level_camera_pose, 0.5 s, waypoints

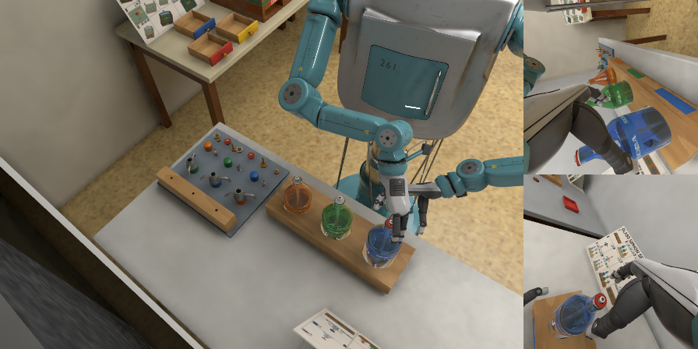R 251 883 463, -1 100 -4, -3 -4 -100, 96, tips 15 -8 124, 24 104 125, 6 104 125. L 296 990 519, -51 57 -64, 78 0 -63, 96, tips 16 19 119, 21 -113 120, 4 -113 122. Base. Camera 1896, -7 82 57, 100 9 0
R563721366499600496497496400096t500500500i500500500m500500500 L574747380449557436578500437096t500500500i500500500m500500500 B500500500

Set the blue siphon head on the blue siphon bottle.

R544722377499600496497496400062t500518501i500483500m500482500 L564753368449558436578500437096t500501500
